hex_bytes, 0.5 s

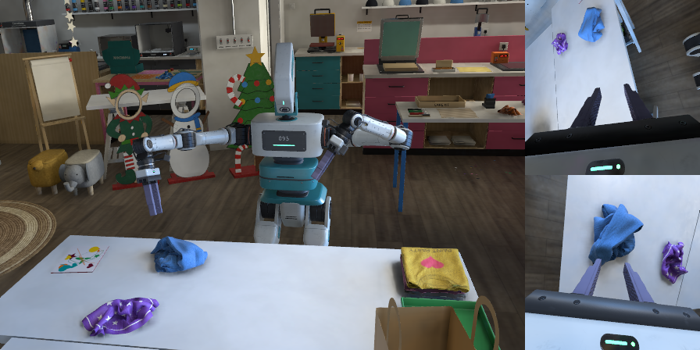R -444 778 1704, 16 93 -33, -15 -31 -94, 50. L 178 676 1748, -57 79 -24, 21 42 88, 51. Base. Camera 1725, -1 35 94, 100 4 0

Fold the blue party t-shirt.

73E72F8BB7F47D9A2282D8008008008008008009AB800800800
